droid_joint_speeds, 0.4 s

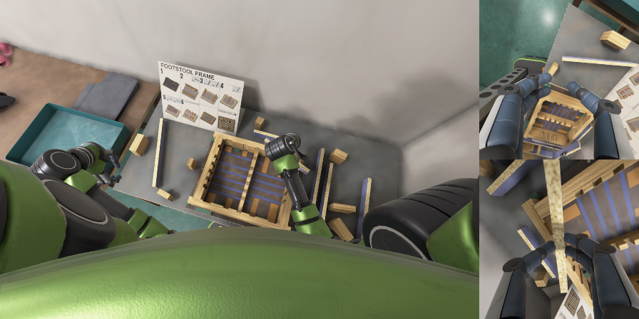R joints -18 -13 110 -43 -74 -118, 429 -203 956, 7 -12 -99, -74 65 -13, 10, tips 0 -13 145, 12 14 146, -12 14 147. L joints 52 -14 140 30 -97 141, 303 418 1114, 0 0 -100, 100 3 0, 24, tips 0 21 146, 12 -20 146, -12 -20 146. Torso joints 799. Base. Head 0 69. Camera 88 0 1778, 36 0 -93, 0 -100 0

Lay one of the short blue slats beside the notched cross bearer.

[-0.55, 0.31, -0.33, -0.05, 0.05, 0.01, 1.00, 0.000, 0.000, 0.000, 0.000, 0.000, 0.000, 0.000, 0.000, 0.000, 0.00, 0.00, 0.00, 0.00, 0.00, 0.00, 0.81, 0.000, 0.000, 0.000, 0.000, 0.000, 0.000, 0.000, 0.000, 0.000, 0.000, 0.000, 0.000, 0.000, 0.00, 0.00]
